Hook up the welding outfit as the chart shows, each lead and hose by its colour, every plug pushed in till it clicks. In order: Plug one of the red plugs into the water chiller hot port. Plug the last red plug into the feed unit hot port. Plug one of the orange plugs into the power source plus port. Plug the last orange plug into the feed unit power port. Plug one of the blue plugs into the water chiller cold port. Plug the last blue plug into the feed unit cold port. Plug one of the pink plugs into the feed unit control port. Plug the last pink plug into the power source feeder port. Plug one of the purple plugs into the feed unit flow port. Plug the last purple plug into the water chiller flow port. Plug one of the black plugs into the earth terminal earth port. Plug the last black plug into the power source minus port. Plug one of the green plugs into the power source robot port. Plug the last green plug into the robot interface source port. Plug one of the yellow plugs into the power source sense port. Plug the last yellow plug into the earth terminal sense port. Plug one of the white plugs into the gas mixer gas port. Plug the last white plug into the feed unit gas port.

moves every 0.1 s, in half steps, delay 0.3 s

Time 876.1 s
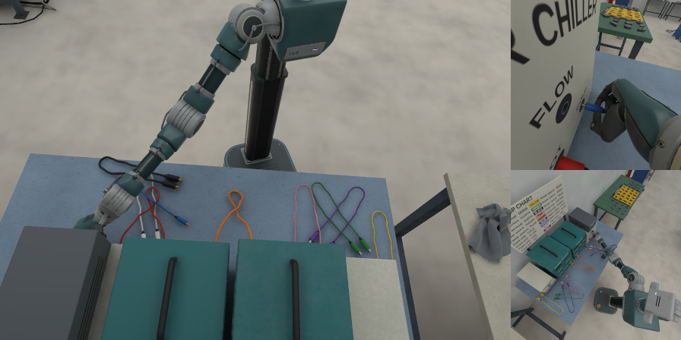C560 R392771325496588452400500508001t514535605i518558608m507546563r490543556l478542551e463717415

R508500484
R510502484
R510504482
hold
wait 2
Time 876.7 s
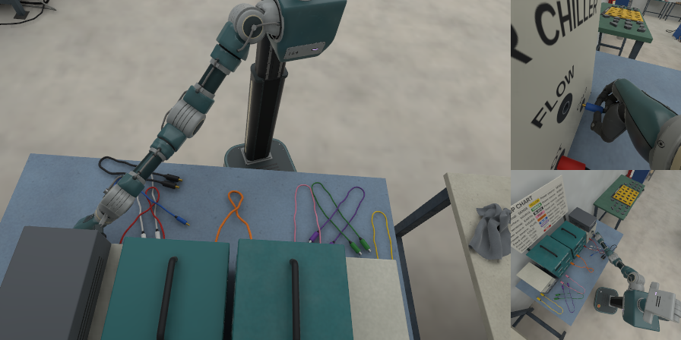C560 R392771325496588452400500508001t513536604i518558608m507546563r490543556l478542551e464717415

R508500482
R508496482
R510494482
R510492482
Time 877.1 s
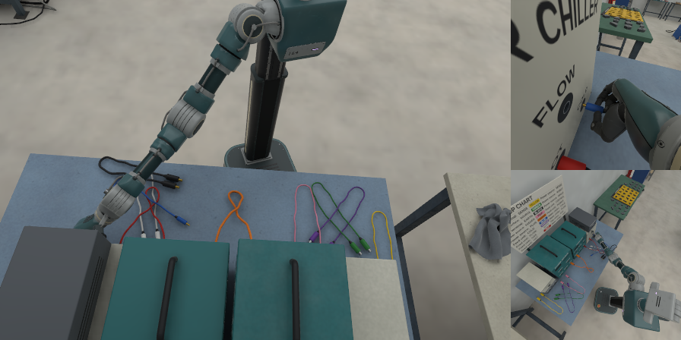C560 R392771325496588452400500508001t513536604i518558608m507546563r490543556l478542551e464717415

hold
R508492484
R508496486
hold
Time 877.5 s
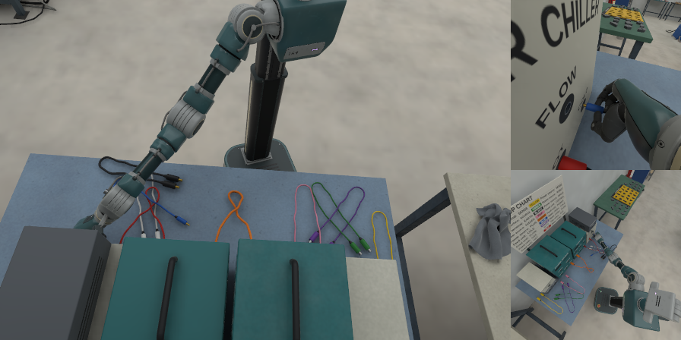C560 R392770324496588452400500508001t513536604i518558608m507546563r490543556l478542551e464717415

R508500490
R508502490
hold
R508502490
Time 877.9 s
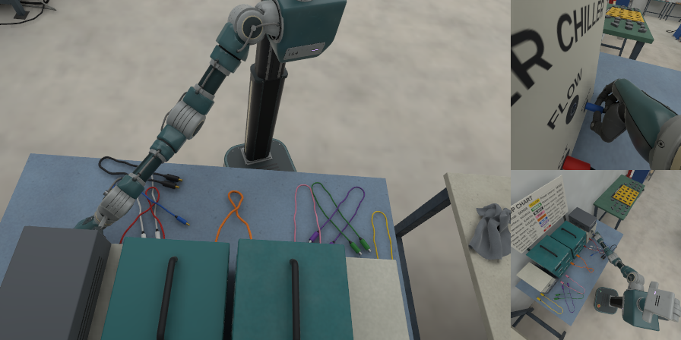C560 R392770323496588452400500508001t514536604i518558608m507546563r490543556l478542551e464717414

Rt505517491
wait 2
R506498498
R504496504t504513494i503484491
Rt501505498i501494497
